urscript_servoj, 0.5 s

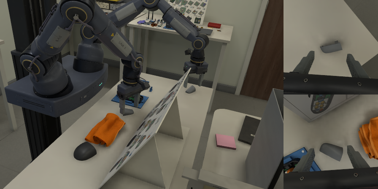R joints -4 43 21 114 -50 45 -94, 392 -71 833, 0 0 -100, -38 -93 0, 73. L joints 5 53 0 67 -23 60 -44, 603 262 848, 1 0 -100, 77 63 1, 73. Torso joints 489. Base. Camera 725 -910 1413, -28 83 -49, 93 36 7
servoj([-0.0728, 0.7576, 0.3731, 1.9856, -0.8755, 0.7921, -1.6482]) # right
rq_move(85) # right
servoj([0.0825, 0.9198, -0.0032, 1.1650, -0.4005, 1.0525, -0.7699]) # left
rq_move(86) # left
set_torso([0.489])
set_base([0.000, 0.000, 0.0000])

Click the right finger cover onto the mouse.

servoj([-0.0800, 0.8023, 0.3377, 1.9882, -0.9192, 0.7449, -1.6129]) # right
rq_move(126) # right
set_base([0.000, 0.000, 0.0004])
